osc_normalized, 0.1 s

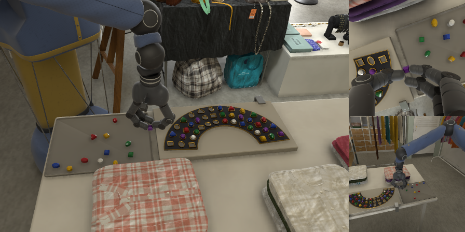R 794 -70 51, -2 0 -100, -86 -52 2, 4, tips 0 -16 158, 15 14 160, -15 5 159. Base. Camera 1339 -529 725, -52 54 -66, 70 71 3

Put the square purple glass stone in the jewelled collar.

[0.097, 0.044, -0.019, 0.001, -0.004, 0.017, 1.00, 0.000, 0.000, 0.000, 0.000, 0.000, 0.000, 0.000, 0.000, 0.000, 0.000, 0.000, 0.000]
